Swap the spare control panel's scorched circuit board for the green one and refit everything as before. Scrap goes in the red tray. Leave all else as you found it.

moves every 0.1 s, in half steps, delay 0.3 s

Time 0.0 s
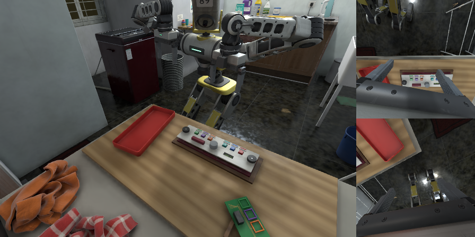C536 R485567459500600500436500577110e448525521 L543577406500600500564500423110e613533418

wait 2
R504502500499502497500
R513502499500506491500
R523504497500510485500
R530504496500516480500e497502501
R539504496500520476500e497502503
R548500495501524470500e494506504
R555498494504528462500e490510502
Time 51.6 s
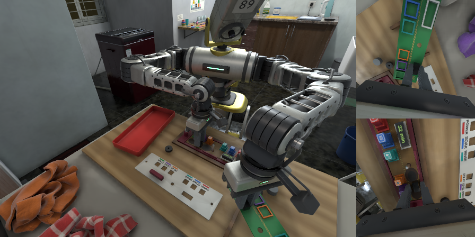C536 R517615367500600500441500420025e456557406 L535598301500600499403500476014e590552347

hold
R497500501 L511500509500490500500
R495500502 L524500520500476500500
L543498535500458500500
R500500500500500500484 L556498547500442500500
L563500555500434500500
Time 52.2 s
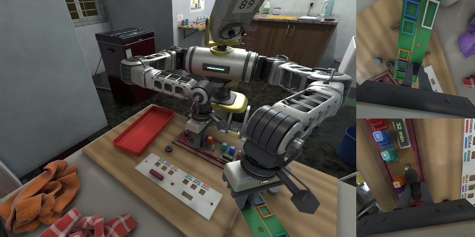C536 R517617367500600500441500420025e456559406 L536598301500600499404500473014e591552347

R500500500 L561500554502436501500
L549498542502450501500
R500498500 L533498528503466499500e538494513
R500486500 L516500514501484498500
R500470500 L505500504
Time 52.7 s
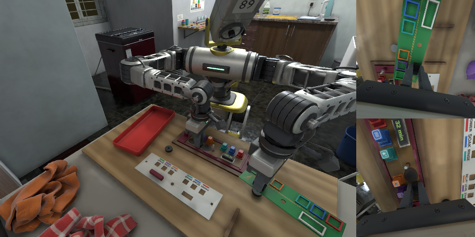C536 R516617367500600500441500420015e456559406 L550598313500600499429499430014e612552349

R500458500e503470503 L500500500500500500500
R497454497e503472503 L500500500
R490458484e504480502
R477470468
R466490449
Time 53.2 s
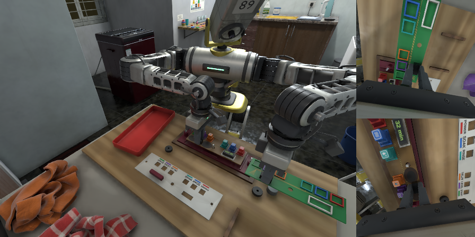C536 R516611367500600500441500419015e456556407 L554598317500600499440499420014e617551351

R456510436
R454530436
R458542442
R470546456
R480544471
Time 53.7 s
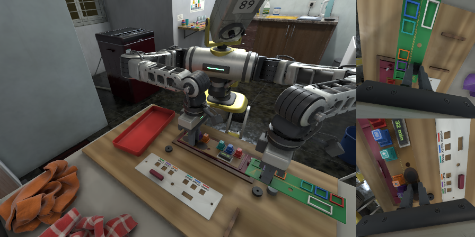C536 R509606357500600501441501420015e457554406 L554598317500600499440499420014e617551351

R491538487e501514498
R498528495
R500514500
hold
R500500500
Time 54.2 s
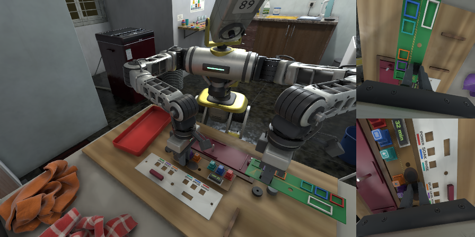C536 R502618347500600500441500420015e459561404 L554598317500600499440499420014e617551351

hold
R502500501500500500510 L498500504
L490500513
L479502528
R498492499 L463506549
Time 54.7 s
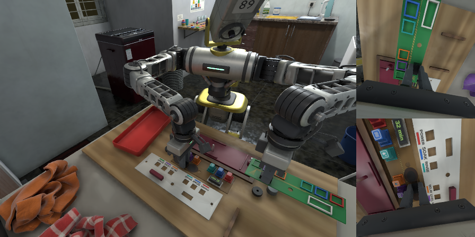C536 R502619346500600500441500420015e459562404 L554598317500600499440499420014e617551351

R498482499 L450508567
R500472500 L441508579
R498468504 L435508585e459488493
R487468520 L435510587e452486494
R470472541 L437510586e443488494
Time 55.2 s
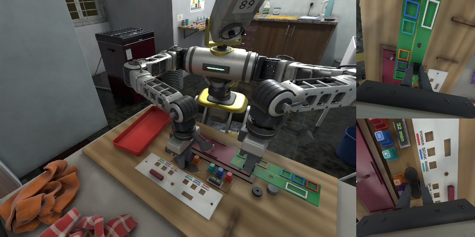C536 R502617346500600500441500419025e459561404 L545600329500600499440499420014e615551350

R455484561 L435510585e439492494
R445496574 L435510585e434490496
R441502577 L439514582500498500500e432492500
R446502570 L445516574e433496503
R460502554 L457516555e448500503
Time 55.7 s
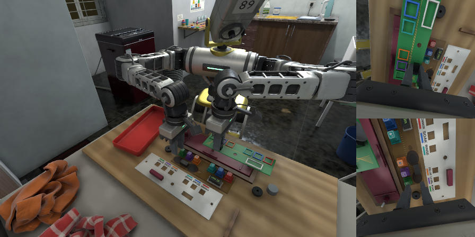C536 R495611356500600500441500419025e450557410 L528603352500600499440499420014e601548348

R475502537 L473512536e466502502
R487502518 L487506518e484500502
hold
L500500500
hold
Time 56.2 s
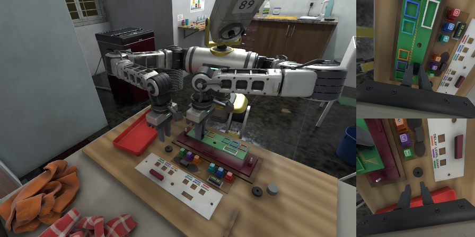C536 R484611371500600500441500420025e436557424 L516606367500600499441499419014e586547349

hold
L501506498
L499512497500502500500
L501520498
L500526500
L500530500
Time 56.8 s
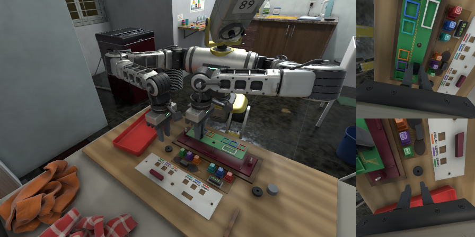C536 R484611371500600500441500420025e436557425 L516607367500600499441499419014e586548349

L500532500
L500528500
L500520500
L500510500
hold
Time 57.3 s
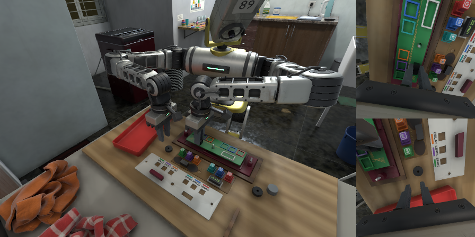C536 R484611371500600500441500420025e436557425 L516614367500600499440499420014e585551348

hold
L500502500
L500496500
L500494500
hold
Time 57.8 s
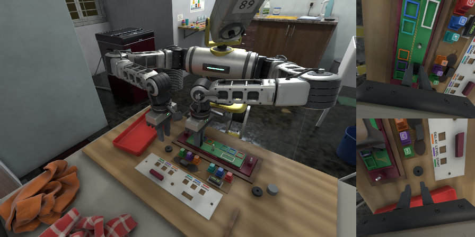C536 R484611371500600500441500420025e436557425 L516616367500600498440499420014e585552348

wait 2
L500500500
L499500502500498500500
L501504503
L502506501
L500508500
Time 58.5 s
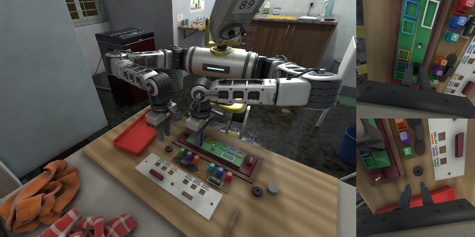C536 R484611371500600500441500420025e436557425 L516615367500600499441499420014e585552348

L498508499
L500504500
hold
hold
L500502500501500498510
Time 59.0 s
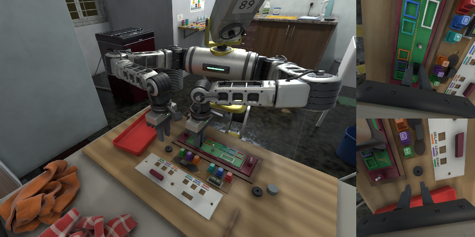C536 R484611371500600500441500420025e436557425 L516617367500600500441499419014e585553348

hold
L500500500
hold
L500492500
L500482500
L501468494501500503497e512480503
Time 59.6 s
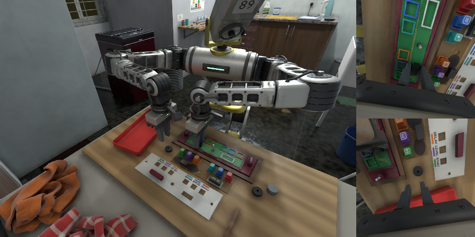C536 R484611371500600500441500420025e436557425 L516617367500600500441500419024e585553348

L500454485505500509500
L502456470512500517495
L503476453518500523500
R506500496 L504494443522500530495
R516502490 L503500440524500530500
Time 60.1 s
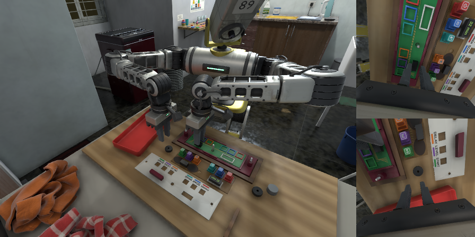C536 R484611371500600500441500420025e436558425 L516610366498600501441499419021e587550348

R530502478 L504498438524500530497
R543502467 L504496438521500531500
R553502460e546496451 L505498441521500531493
R556504457e550492452 L506502443522502530500
R550504463 L503512455516502523500
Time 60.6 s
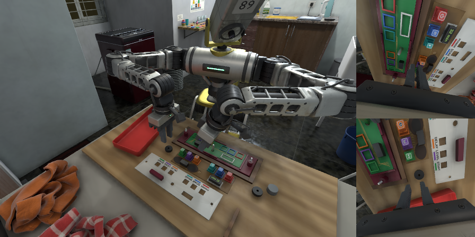C536 R487611369500600500441500420025e438558422 L517607351473594520441501419007e604560346

R536502474 L502524477509500513500
R520500485 L499524493
L499514497
hold
R500500500
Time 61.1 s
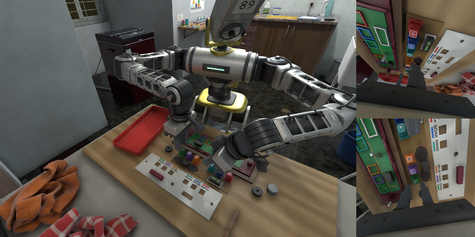C536 R500612359500600500441500420025e450557411 L518609339453581535440500420000e610569347

hold
R500504500 L500504500
R500510500 L497512501e500496500
R498518499 L497524501
R498526499 L497536501
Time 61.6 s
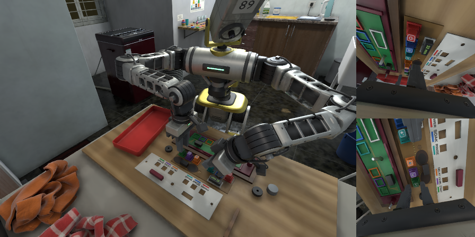C536 R501612358500600500441500420025e451557410 L518611338453581535441500419000e610570347

R500524500 L500542500
L503538499
R500502500499500502483 L503530497
L505532498
R501502498500500500500 L506538496
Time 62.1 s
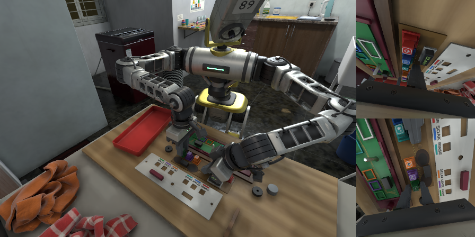C536 R501617358500600500441500420025e450560410 L517619338453581535441500420000e610572347

hold
R499496497
R499484497
R503468503
R508452510
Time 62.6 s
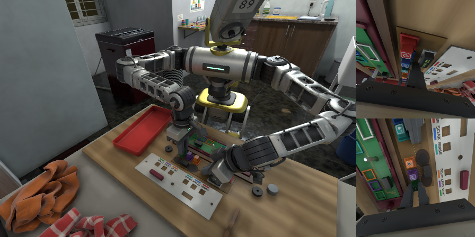C536 R501617358499600499441499420013e450560410 L518619338451580535440498420000e611574347

R521458527
R535478549
R547496567e498484505
R549500570
R541506560
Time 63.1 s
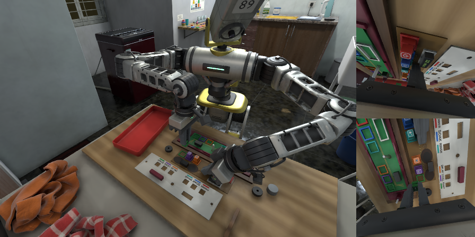C536 R504608363500600499441499420013e450556411 L518619338450579535440499420000e611574347

R528516541
R515522520
R506522505
R501516498
hold
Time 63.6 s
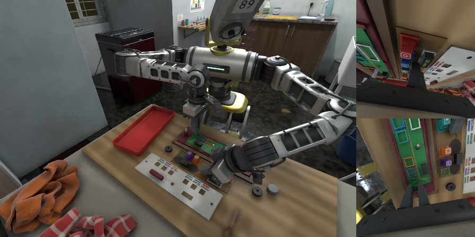C536 R515609379499600499441499420013e450554411 L518619338450579535440498420000e611574347

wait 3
R500502496
R499502493
hold
R498502495
hold
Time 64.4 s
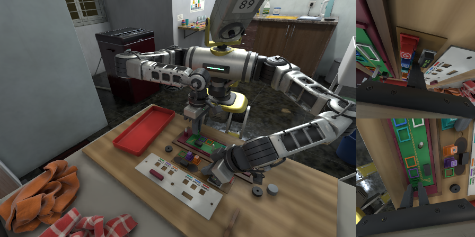C536 R515612379500600499441499420013e450555411 L518619338450579535440499420000e611574347

hold
R499506497
R498508499
R499512497
R501514494
R501526494
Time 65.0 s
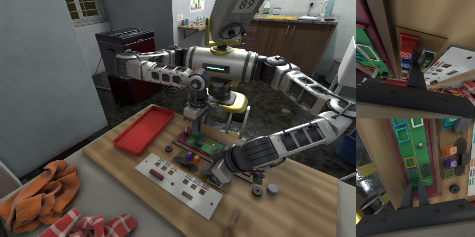C536 R515612379500600499441499420013e450555411 L518619338450579535440499420000e611574347

R499534497
R498534499503498499500
R498532499
R498520499
R498510499
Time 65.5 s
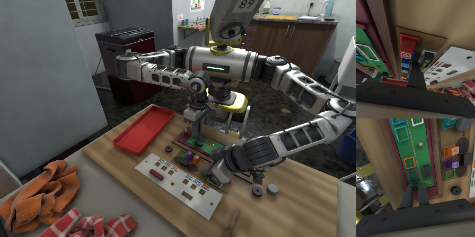C536 R515614379500600499441499420013e450557410 L518619338450580535440498420000e611574347

R498508499
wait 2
R499502497
hold
R500502496500500500500
hold
R499502497500500500512
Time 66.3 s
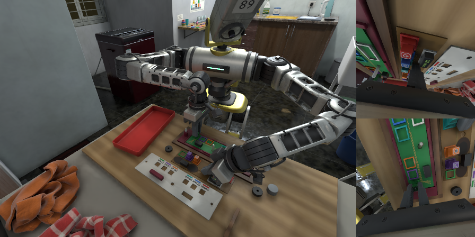C536 R515614379500600500441500419013e450557410 L518619338450579535440498420000e611574347

hold
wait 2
R500498496
R499488497
R497480492
R491478476
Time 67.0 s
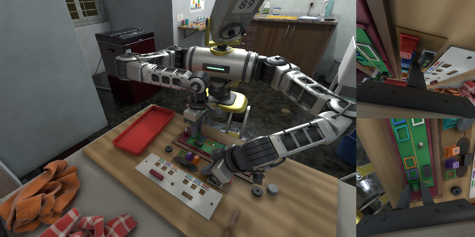C536 R515614379500600500441500419025e450557410 L517619338450579535440498420000e611574347

R486484454
R479496434
R475506423
R473512418
R475516425
